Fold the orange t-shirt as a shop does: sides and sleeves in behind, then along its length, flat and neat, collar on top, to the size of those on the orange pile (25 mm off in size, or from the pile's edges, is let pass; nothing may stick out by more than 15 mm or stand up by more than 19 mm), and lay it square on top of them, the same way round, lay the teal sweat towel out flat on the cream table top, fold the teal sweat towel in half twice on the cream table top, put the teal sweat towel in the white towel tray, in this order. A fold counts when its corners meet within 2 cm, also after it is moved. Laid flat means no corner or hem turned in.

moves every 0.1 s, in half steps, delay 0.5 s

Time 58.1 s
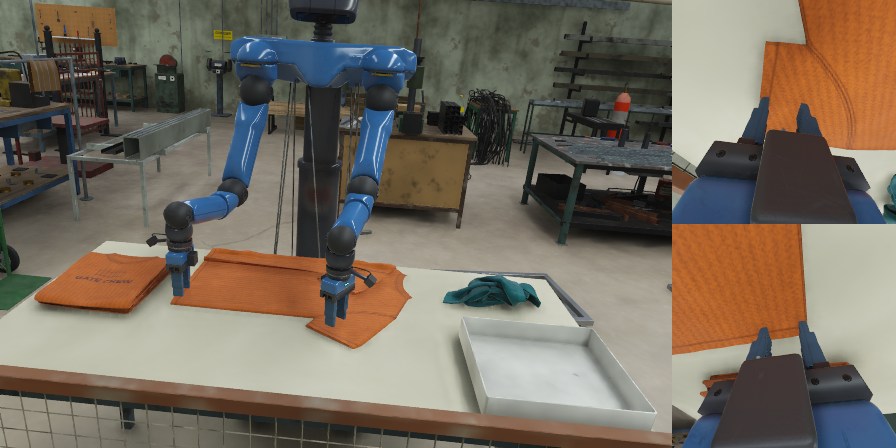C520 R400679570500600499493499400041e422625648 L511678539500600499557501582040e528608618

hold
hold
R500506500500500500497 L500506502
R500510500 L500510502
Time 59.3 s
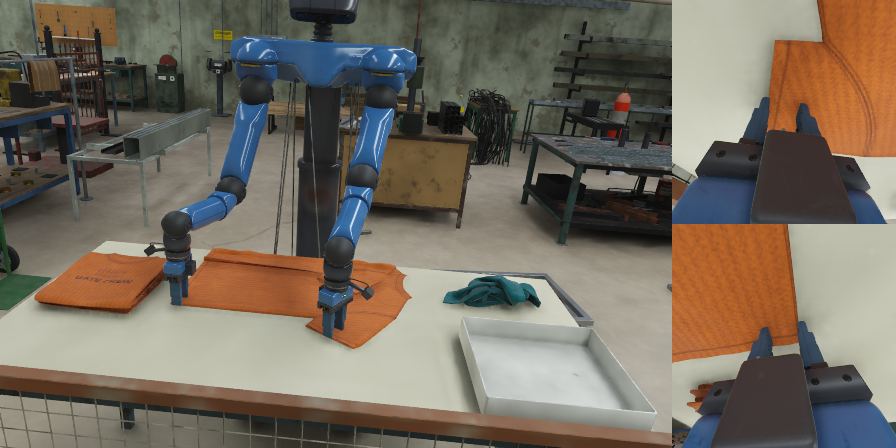C520 R400684567500600500493500400038e421623644 L511684536500600500559500581040e526597609

L500504500500500500500
hold
L500504502
hold
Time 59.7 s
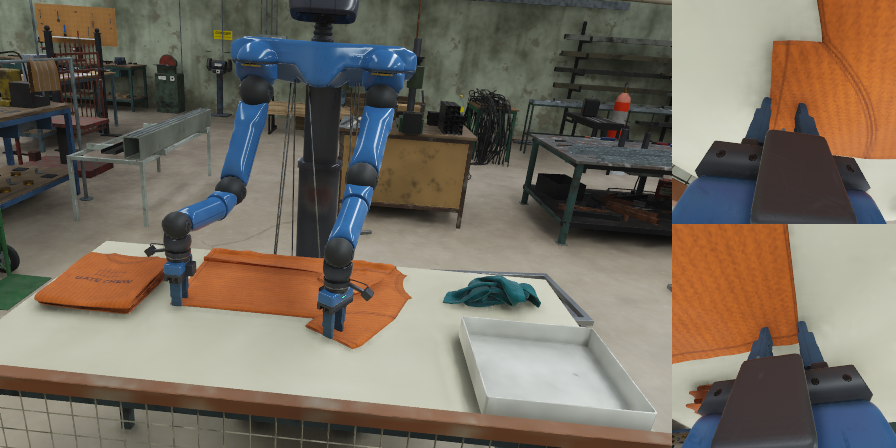C520 R400684567500600500493500400038e421623644 L510684536500600500559500581036e526595608

hold
hold
R502508500500500500494 L500504502502500500495
hold
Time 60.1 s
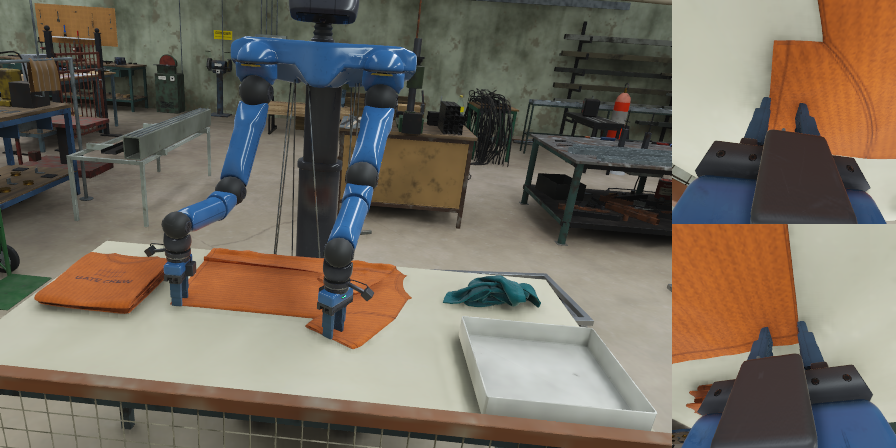C520 R400684567500600500493500400038e421623644 L510684536500600499559501581038e526596608

hold
hold
hold
hold
R500508502500500498495 L500504500500500500495
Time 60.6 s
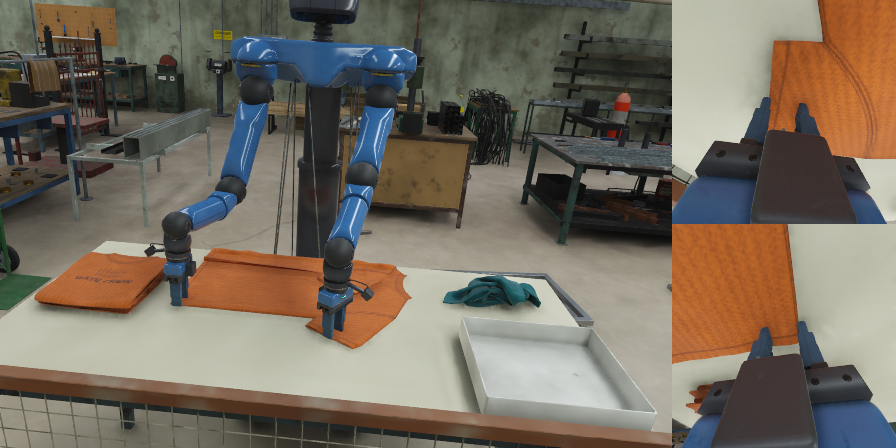C520 R400684567499600500493500400038e422623643 L510684536500600500559500581038e526595608

R500508504 L502504502
R500508506500500500495 L504504504500500500495
R500508508 L504504506
R500508506500500500495 L504504506502500500494
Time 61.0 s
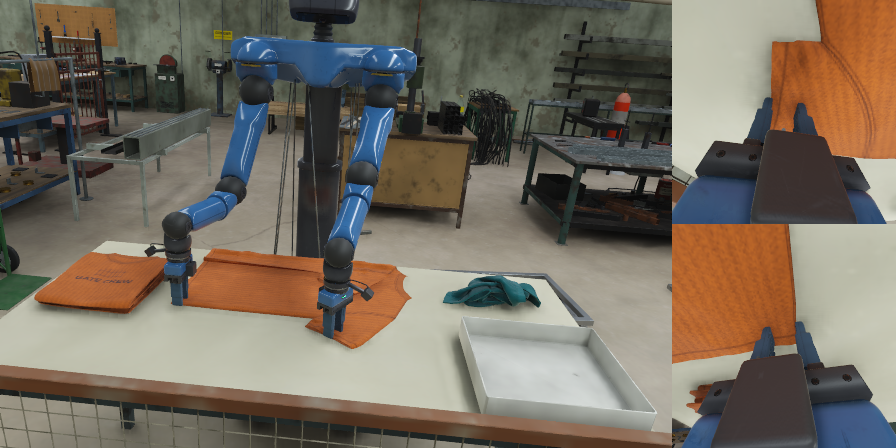C520 R400684567499600500493500400032e422623643 L510684536500600500559500581033e526595608

R500508508 L504504506
R500508508500500500495 L504504506500500498495
R500508508 L504504506
R500508506500500500493 L504504506502500500494
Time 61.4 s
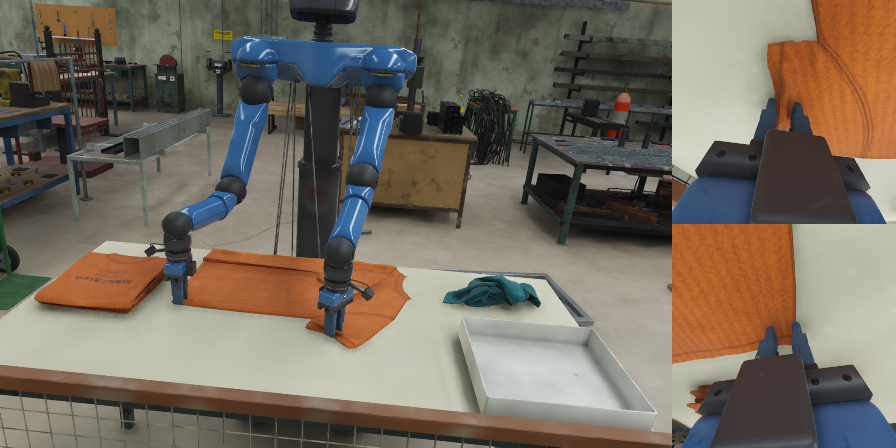C520 R400684567500600500493500400022e422623644 L511684536500600499559501581023e527598610

R500508508500500498494 L504506506502500500494
R500508508 L504504506
R502508510502500500500 L504504508
R502508512 L504504508
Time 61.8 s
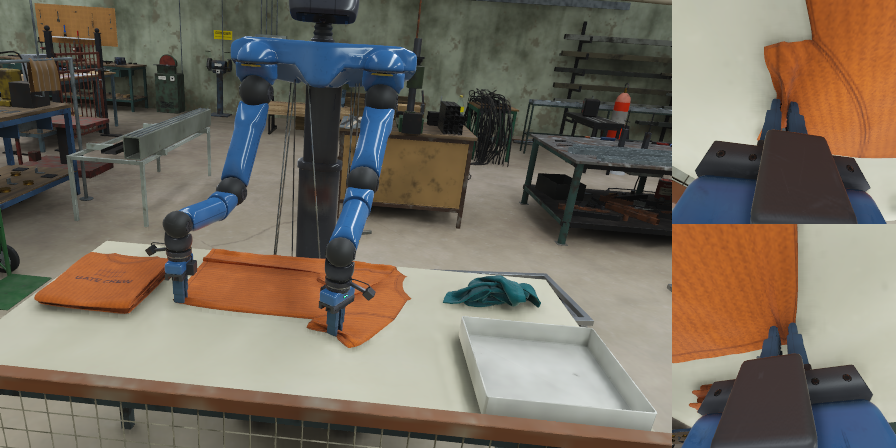C520 R400684569500600500493500400013e422624646 L512684537500600499559500581013e527601612

L504504508
R500508506
hold
hold
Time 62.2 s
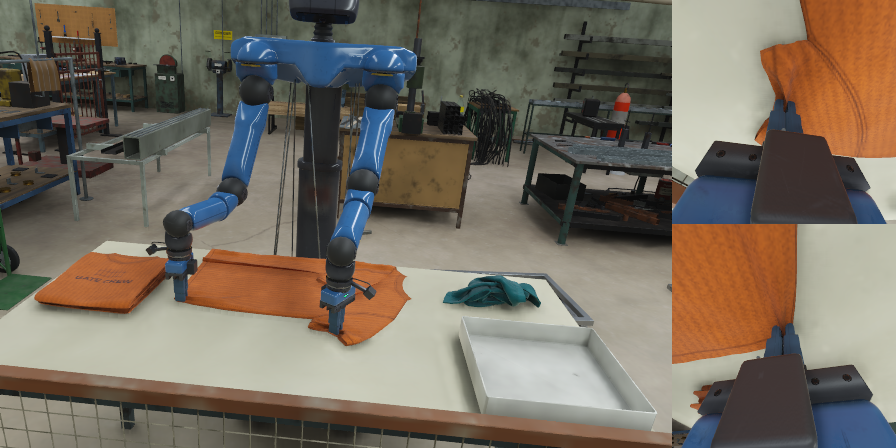C520 R400684570500600499493499400006e422625647 L512684538500600500559500581005e528603614

R500502504 L500490502498498500500
R500494506500500500500 L500474506494498500500
R500490506498500500500 L500468510490498500500
R500486506496500500500 L502468512490496500500
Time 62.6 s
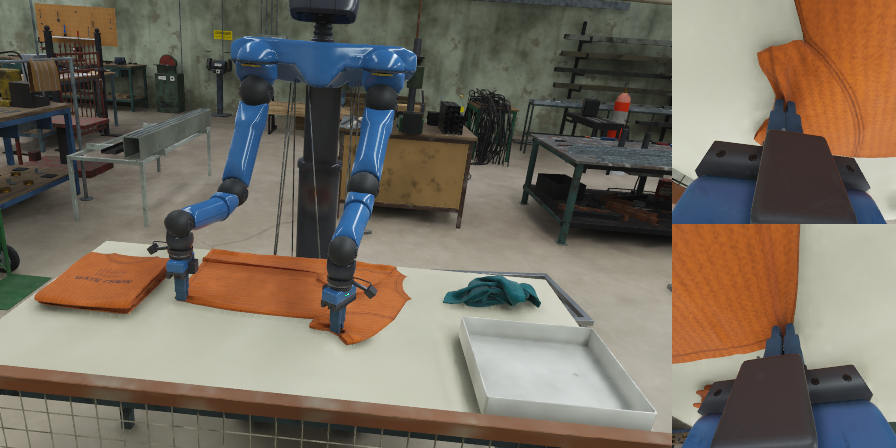C520 R400684571500600499493499400007e422625648 L513684539500600500559500581005e528605615

R500486508496500500500 L502470514490494502500
R500488506496500500500 L502470514490494502500
R500488506 L502472516490492500500
R500488508498500500500 L501472518490492500500
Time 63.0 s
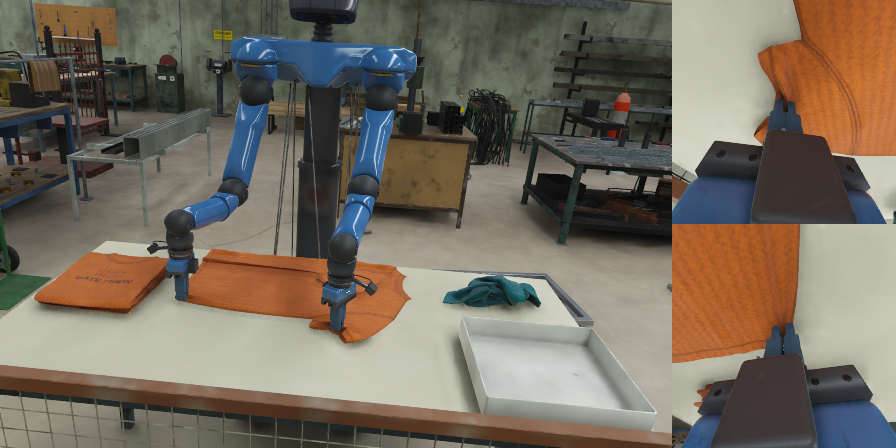C520 R400683571500600499493499400006e423626649 L513680540500600497558503581004e529611621

R500488510496500500500 L501472520490492502500
R500488510496500500500 L501472524490490504500
R500488512496500500500 L501472528490488504500
R502488514 L503472530490486502500
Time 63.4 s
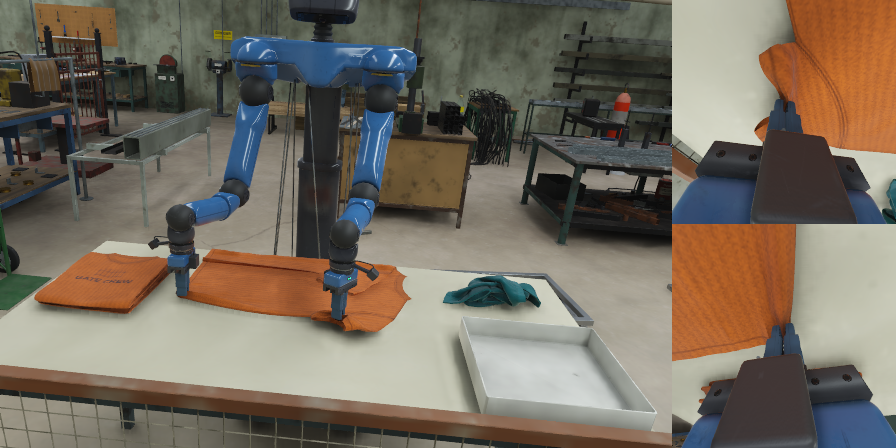C520 R400680572500600496493496400006e423627651 L513674543499599489555510583004e531618629

R502488514498500500500 L503474530490486502500
R500488514496500500500 L501476534490486504500
R500490516 L503478536490484506500
R501490518498500500500 L503478540492482506500
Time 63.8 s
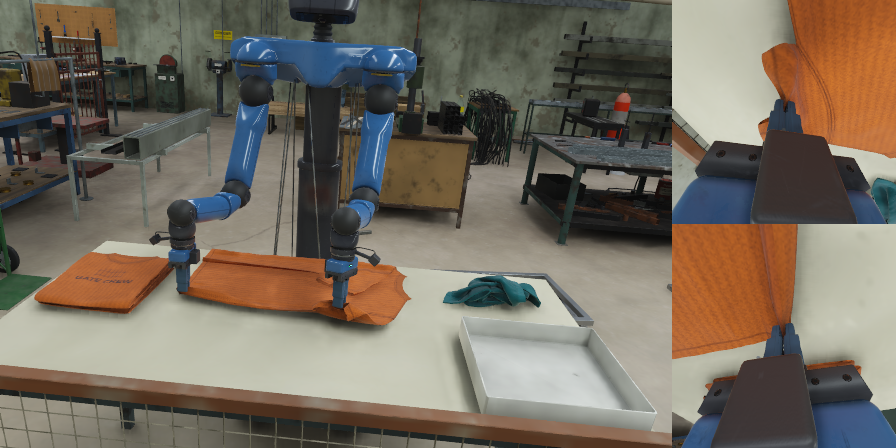C520 R400678574499600494493494400006e424629655 L514667548498598481548518586004e532624637

R503492518498500500500 L503480542494482506500
R503492518498500500500 L503482544494482506500
R501492520498500500500 L503486546494480506500
R501494522498500500500 L503488548494480508500
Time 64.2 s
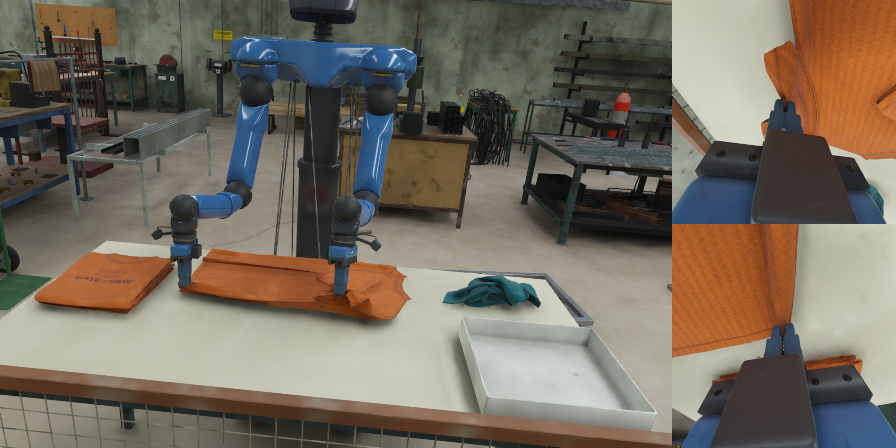C520 R401675577499600491493491401006e425630658 L514662555498596473538526589004e533629646

R501494520498500500500 L503490548496480508500
R503496522498500500500 L504494550498478508500
R503498522 L504498550500478508500
R501498520 L503500546500480508500
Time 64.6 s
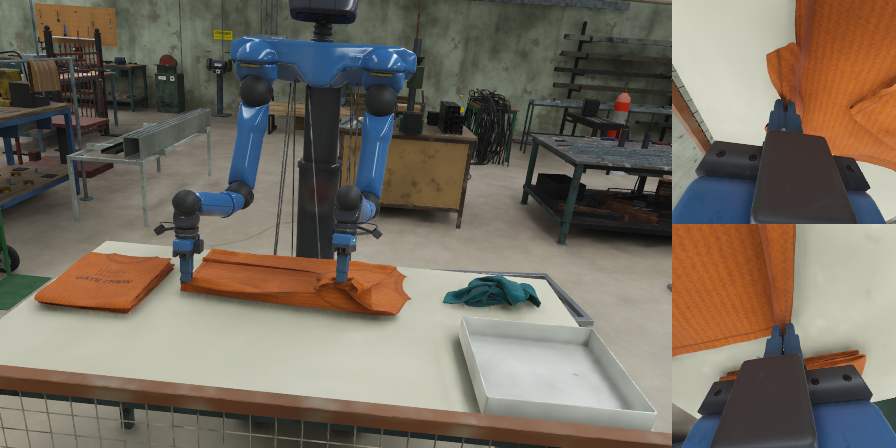C520 R401673581499599490493489401006e426632663 L515657564498594467523533592004e535633656

R500500512 L503500528
hold
L500500498502500500500
R500500498
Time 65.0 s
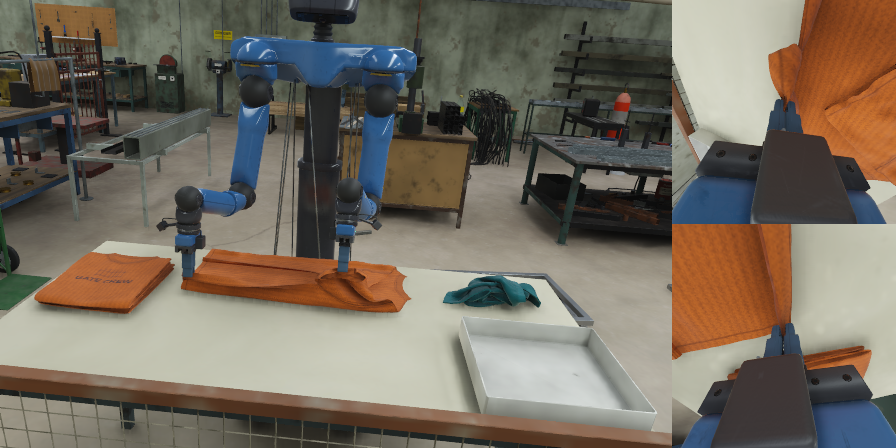C520 R401672586499599488493488401006e426633666 L515656574497593464508536593004e537635664

hold
hold
hold
hold
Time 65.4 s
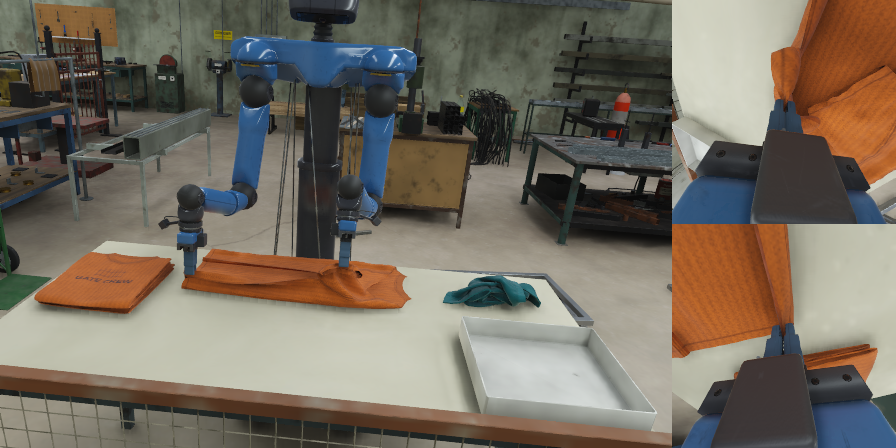C520 R402672588499599488493488401006e427634669 L516655580497593464499536593004e538636670

hold
hold
R500500506 L500504516502496502500
R500500512 L501506532506492502500
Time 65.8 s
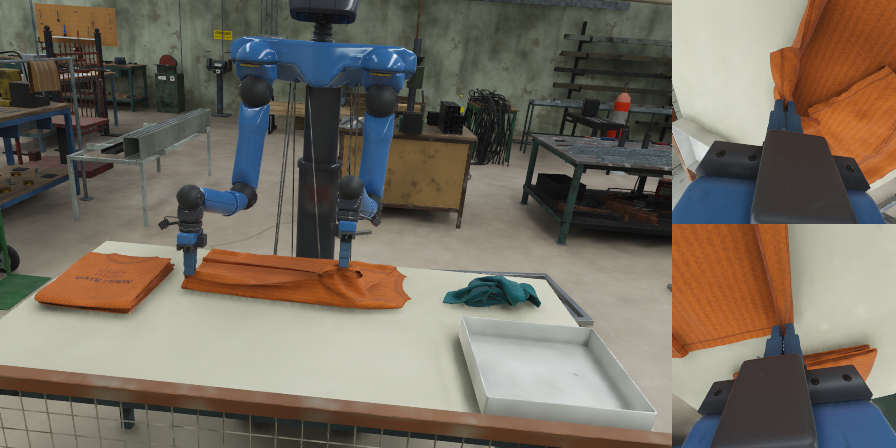C520 R402672588499599488493488401006e427634668 L516656580497593465498535593004e538636669

R502500516 L503508540508490502500
R502500516 L505512544508488504500
R500502516502500500500 L503516548510486504500
R501506518 L503518548512484504500
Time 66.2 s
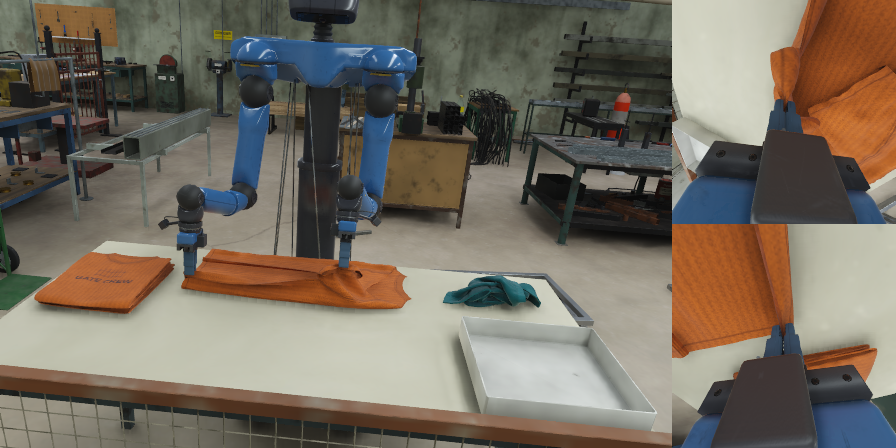C520 R402672589499599488493488401006e427634669 L516656581497594465497535594004e538636670

R501506518 L503518544510482504500
R501506518502500500500 L503520542508482504500
R501506518 L503522538506482504500
R501508518502500500500 L501522534504482506500
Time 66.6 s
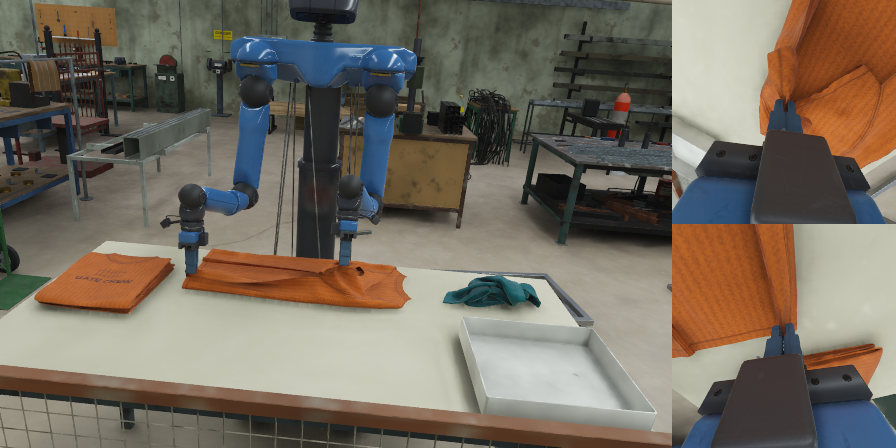C520 R402673592499599488493488401006e428635672 L517659590498596471488529595004e540637676

R502510514 L501522528504482504500
R502510512502500500500 L503522524504484504500
R500508510 L503520518502488504500
R500508508502500500500 L500516514502490502500
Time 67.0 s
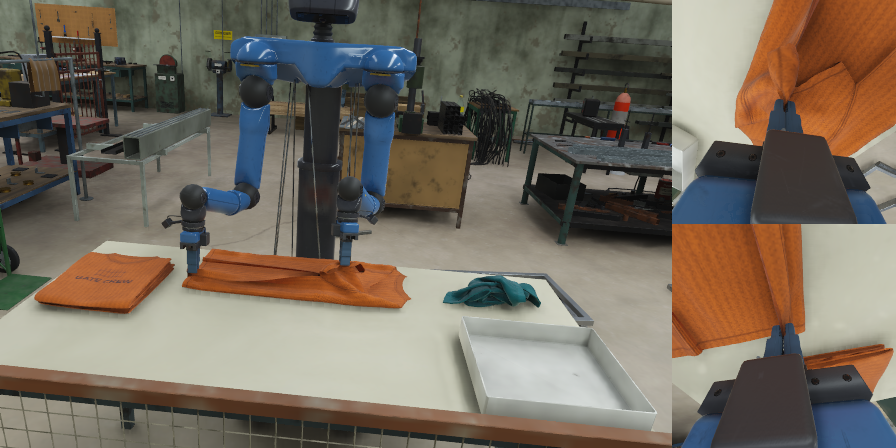C520 R402674596499599490493490401006e429635675 L518663600499597477474522594004e542637683

hold
L500502502500498500500
hold
hold
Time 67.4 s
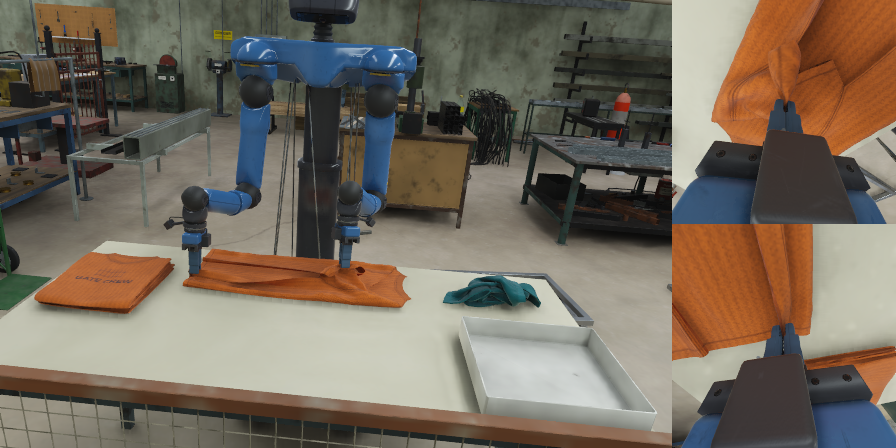C520 R402676599499600491493491401006e430636677 L518668605498598479462519591004e544637688

hold
hold
hold
R500502504 L500504510502496500500
R500504508 L503510518504494502500
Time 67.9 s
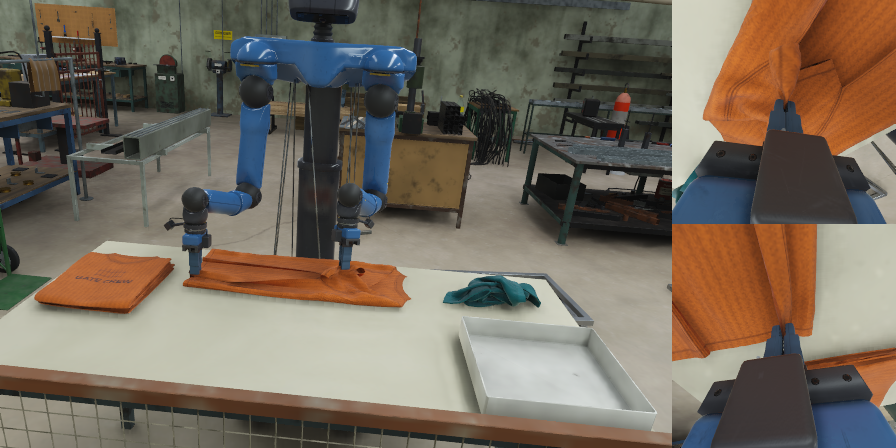C520 R402677599499600491493491401006e430636677 L518669606499598479460518590004e545637689

R500508508 L503516522506492502500
R500508508 L503522522508492502500
R500510508 L503526518510494500500
R500512506502500500500 L502528512510496500500
R500512504 L502528508510498500500
R500510502502500500500 L502522506508500500500
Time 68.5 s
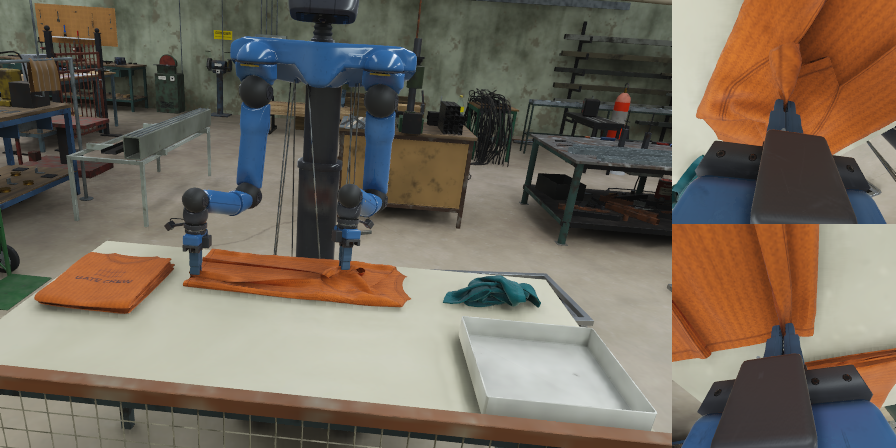C520 R403678600499600491493491401006e430636679 L518671609499598482456516588004e545637691

L500512502
L500504500
hold
hold
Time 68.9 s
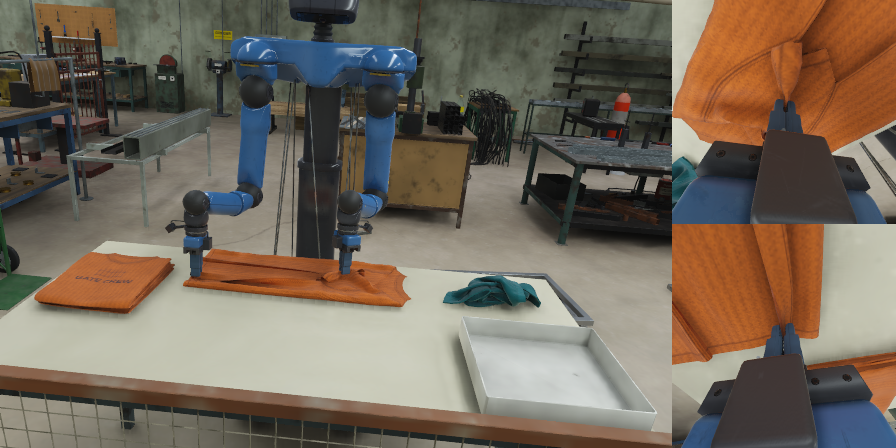C520 R403680602500600492493492401006e431636680 L519677612499599488453510588004e546637692

hold
hold
R500500500
L498500504
L498500508
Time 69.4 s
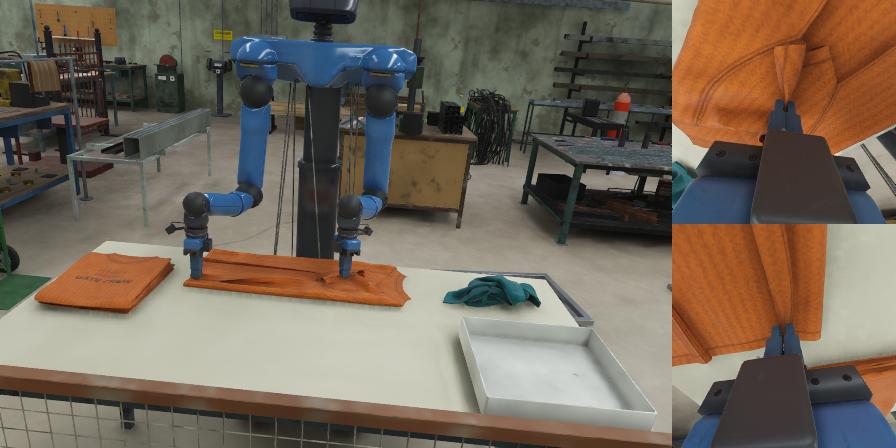C520 R403681602500600493493493401006e431636680 L519679612499600491453508588004e545637691

R500500502 L496500512
L494500514
R500500502 L494500516
L496498514
R500500502 L498498510
L498500504
hold
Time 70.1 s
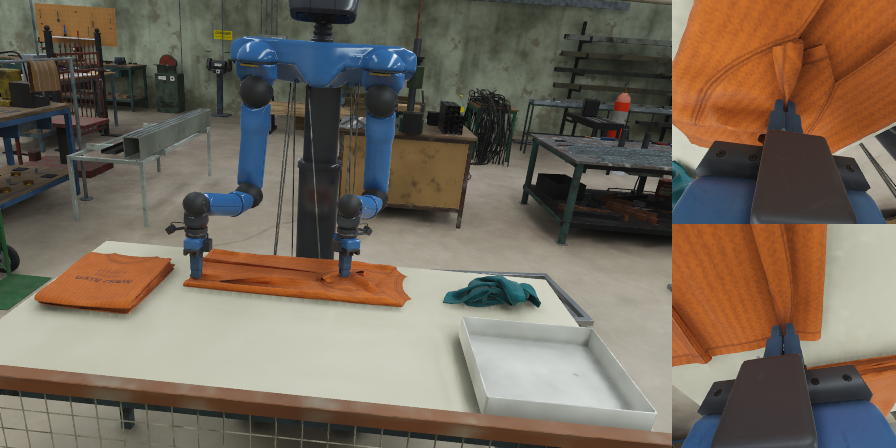C520 R403681602500600493493493401006e431636680 L518679614499600491453508588004e546636693

hold
hold
hold
R500498500500500500509 L500498500500500500512
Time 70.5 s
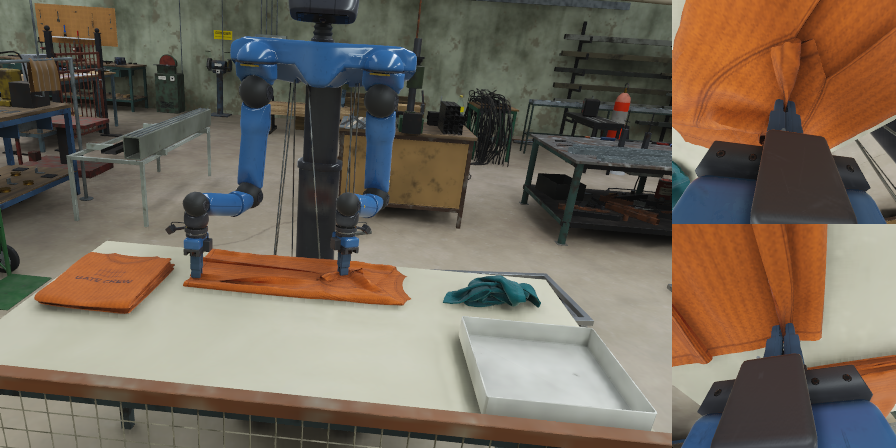C520 R403681602500600493493493401006e431636680 L518679617499600491453508588004e547636695

R500496500
R500496500500500500523 L500496502498500500526
R500496504 L498494504
R500494508500500500534 L496496506498500500529
R500494512 L496496510
R502494514500500500514 L494494512500500500508
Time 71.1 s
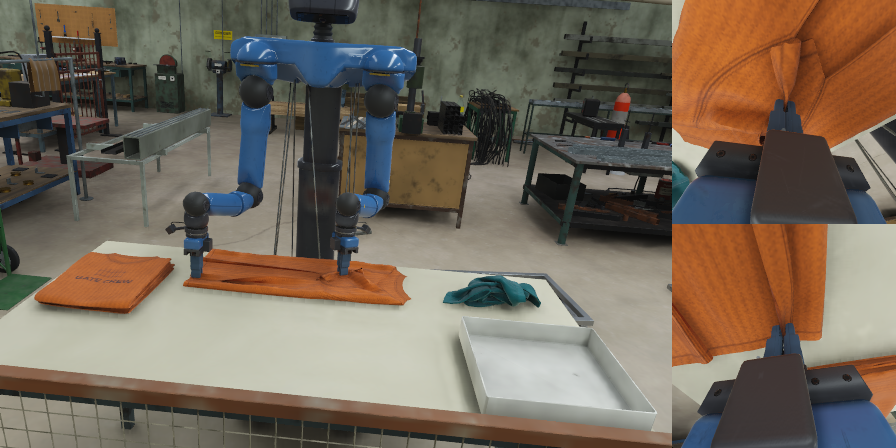C520 R403681602500600493493493401006e431636680 L517679617499600491453508588004e547636695

R502494512 L494492510
R500492510 L496490508
R500484506 L498484504
R500476500 L500476500
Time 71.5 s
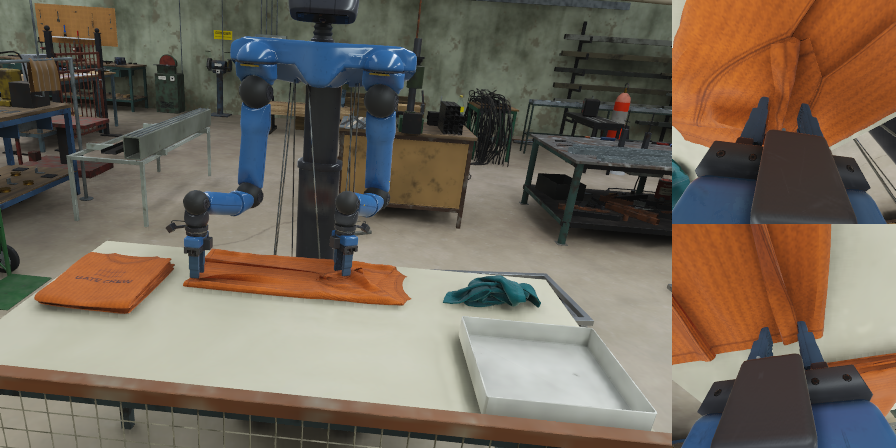C520 R403680604500600493493493401043e431636681 L517678618499599490453509588044e548636696

R500472496 L502472496
R500472492 L504474494
R500476488 L506478490
R498480484 L508482486
